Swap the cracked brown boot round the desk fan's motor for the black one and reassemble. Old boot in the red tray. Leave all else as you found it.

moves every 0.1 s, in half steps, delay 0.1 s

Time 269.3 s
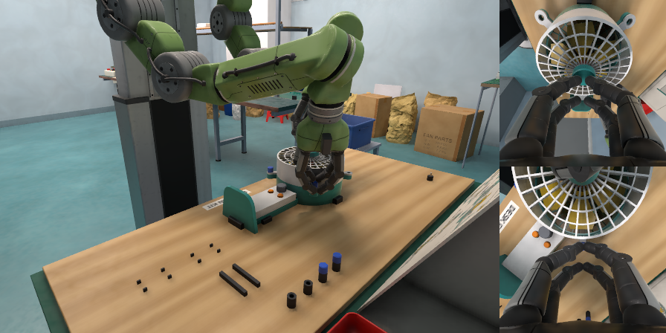C521 R533566399502597526600500495000t519495647i518508647m482507647r482493647e466515420 L533552425469591472567500426003t518510647i518491647m482490646r482510646e505515500

R497514503t500525484i500465475m500464474r500536474
R496506502t500528482i500462472m500462471r500539471 Li500499501
R496498499r500538472
R497492495i500463473m500463473r500537473 Li500499501
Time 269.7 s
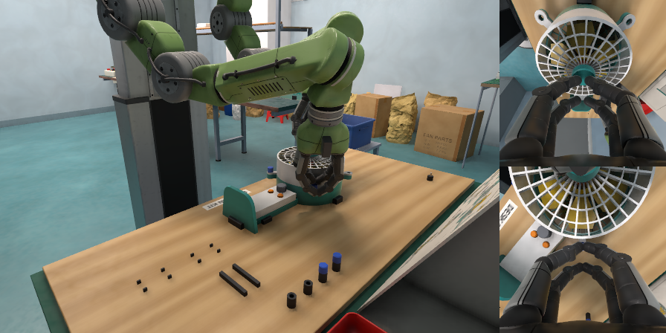C521 R533567399501596526600500495000t519495646i518508647m482504646r482495646e466515420 L533552425469591472567500426003t518510647i518490647m482490646r482510646e505515500

R497488492498500499500t500519488i500472481m500473482r500527482 Li500499501
R496484489t500501497i500493494m500496495r500505495
R497490492t499485501i500510500m500513500r500488500
R500496494t499485502i500512501m500514501r500486501
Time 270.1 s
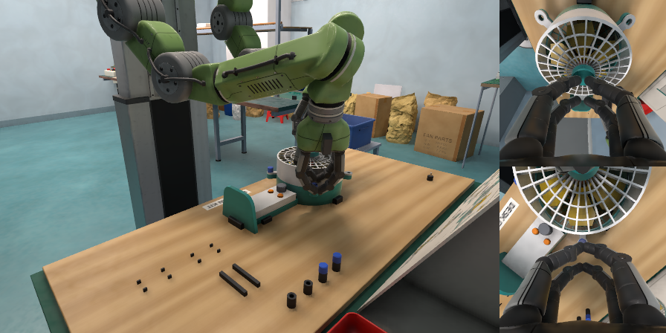C521 R533565397502597526600499495000t519495645i518507645m482506645r482494645e466515419 L533552425469591472567500426003t518510647i518491647m482490646r482510646e505515500

R500498497r500488502 Li500498501
R498498499
R498498499i500503501
Lt501501500
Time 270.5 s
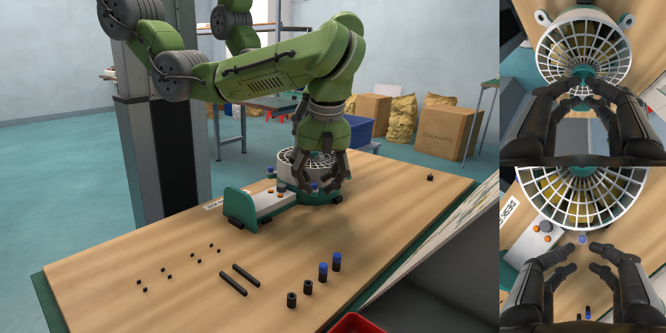C521 R533564396502597526600500495021t518481647i518518646m482518647r482482646e466514419 L533552425469591472567500426003t518510647i518490647m482490646r482510646e505515500

hold
hold
R499490502t500506500i500495500m500495500r500505500
R497478500499496502500 Lt500501501
R490470494496484502500t500506500i500495500m500495500
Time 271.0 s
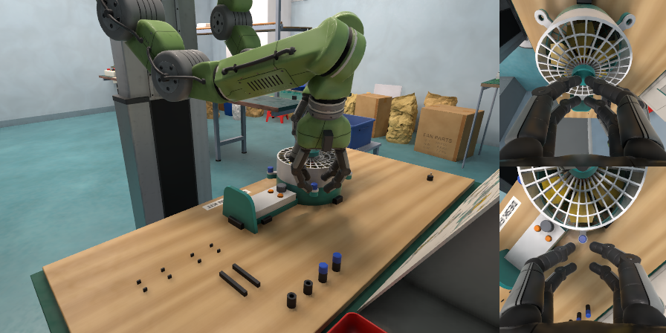C521 R532562396501597525600500496014t518485647i518516647m482516647r482484647e466514419 L533552425469591472567500426003t519510646i518491646m482490646r482510646e505515500

R481468486492468501500t500505500i500494500m500495500r500505500 L499506502t500505501i500494501m500497500r500503500
R472474478487448499500t500503499i500496499m500496499r500504499 L498496499500502500500t500512500i500487500m500491500r500509500
R462482474484432497500t500511495i500485493m500485493r500515494 L497482492501508498500t500514500i500485500
R454486473481424494500t500502499i500498499m500498499r500502499 L494470471505526494500t500509500i500491500
